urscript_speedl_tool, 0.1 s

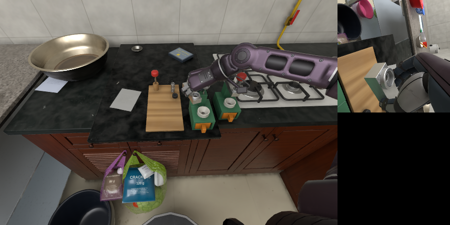R 84 371 408, -17 87 47, -94 0 -33, 27, tips 13 19 104, 20 58 105, 6 59 105, -9 35 47, -18 35 43. Base. Head -11 50. Camera 540, 0 77 64, 100 0 0

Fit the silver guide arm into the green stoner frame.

speedl(in_tool([-0.027, -0.119, -0.058, 0.33, 0.01, 0.50]), a=5)
rq_move(215)
set_thumb([0.000, 0.000, 0.000])
set_index([0.000, 0.000, 0.000])
set_middle([0.000, 0.000, 0.000])
set_ring([0.000, 0.000, 0.000])
set_little([0.000, 0.000, 0.000])
set_base([0.000, 0.000, 0.00])
set_head([0.00, 0.00])
